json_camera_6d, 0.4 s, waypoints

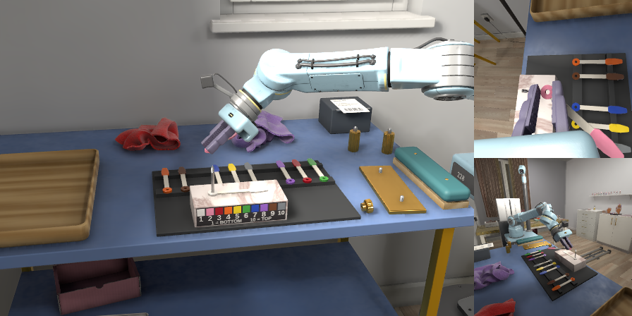R -57 -31 1064, -71 71 2, -36 -38 85, 19. Camera 547, 1 -91 -41
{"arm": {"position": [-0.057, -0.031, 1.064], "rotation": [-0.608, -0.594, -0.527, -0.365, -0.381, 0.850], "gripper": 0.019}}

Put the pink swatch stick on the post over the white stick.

{"arm": {"position": [-0.040, -0.020, 1.039], "rotation": [-0.649, -0.710, -0.273, 0.066, -0.410, 0.910], "gripper": 0.013}}
